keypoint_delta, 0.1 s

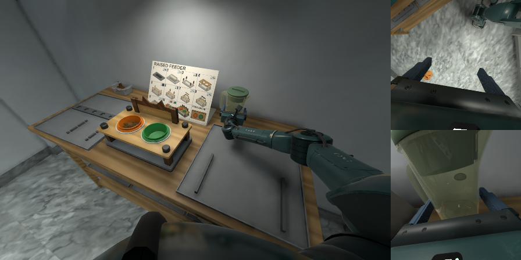R 216 445 673, 29 5 96, 96 -2 -29, 106. L -455 257 14, 0 100 1, 43 1 -90, 110. Base. Head -15 42. Camera 531, 0 67 74, 100 0 0

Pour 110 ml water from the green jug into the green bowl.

R501500500538501489461502512 B500500500 E499500
